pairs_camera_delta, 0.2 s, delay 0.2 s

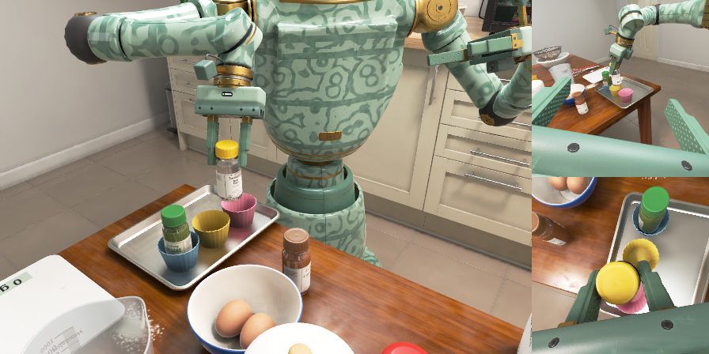R -66 -30 696, -7 100 3, -98 -7 20, 42. L 342 -224 748, -97 20 -15, -18 -13 98, 110. Camera 470, -3 -87 -49

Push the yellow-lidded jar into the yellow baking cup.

R: position x=-24 y=-12 z=+22 rotation rx=+0.1 ry=+3.2 rz=+2.2 grip=-10 | L: position x=+0 y=+0 z=+0 rotation rx=+0.0 ry=+0.0 rz=-0.1
